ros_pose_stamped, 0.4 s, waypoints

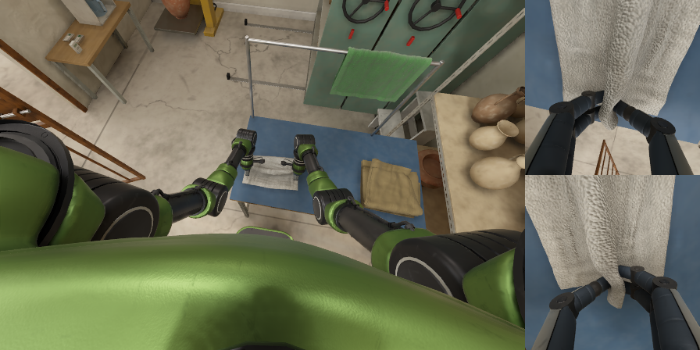R 492 -101 842, 12 0 -99, 99 5 12, 3, tips 0 -7 141, 12 13 144, -12 12 144. L 478 145 843, 12 1 -99, -99 -5 -12, 3, tips 0 7 142, 12 -12 145, -12 -13 145. Base. Camera 90 9 1807, 35 6 -94, 16 -99 0
right_pose: {position: {x: 0.4922, y: -0.1010, z: 0.8422}, orientation: {x: 0.688, y: 0.723, z: 0.043, w: 0.041}}
right_gripper: {position: 0.0026}
right_thumb: {thumb_x: 0.0000, thumb_y: -0.0074, thumb_z: 0.1414}
right_index: {index_x: 0.0115, index_y: 0.0128, index_z: 0.1445}
right_middle: {middle_x: -0.0115, middle_y: 0.0120, middle_z: 0.1444}
left_pose: {position: {x: 0.4780, y: 0.1454, z: 0.8432}, orientation: {x: -0.725, y: 0.686, z: -0.042, w: 0.045}}
left_gripper: {position: 0.0025}
left_thumb: {thumb_x: 0.0000, thumb_y: 0.0074, thumb_z: 0.1416}
left_index: {index_x: 0.0115, index_y: -0.0120, index_z: 0.1449}
left_middle: {middle_x: -0.0115, middle_y: -0.0125, middle_z: 0.1451}
base: {forward: 0.0000, left: 0.0000, turn_left: 0.000}

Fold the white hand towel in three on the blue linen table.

right_pose: {position: {x: 0.4943, y: -0.0943, z: 0.8886}, orientation: {x: 0.688, y: 0.712, z: 0.099, w: 0.096}}
right_gripper: {position: 0.0000}
right_thumb: {thumb_x: 0.0000, thumb_y: 0.0086, thumb_z: 0.1334}
right_index: {index_x: 0.0115, index_y: -0.0013, index_z: 0.1391}
right_middle: {middle_x: -0.0115, middle_y: -0.0018, middle_z: 0.1386}
left_pose: {position: {x: 0.4839, y: 0.1533, z: 0.8900}, orientation: {x: -0.712, y: 0.688, z: -0.095, w: 0.102}}
left_gripper: {position: 0.0000}
left_thumb: {thumb_x: 0.0000, thumb_y: -0.0084, thumb_z: 0.1335}
left_index: {index_x: 0.0115, index_y: 0.0026, index_z: 0.1386}
left_middle: {middle_x: -0.0115, middle_y: 0.0029, middle_z: 0.1386}
base: {forward: 0.0001, left: 0.0000, turn_left: 0.000}
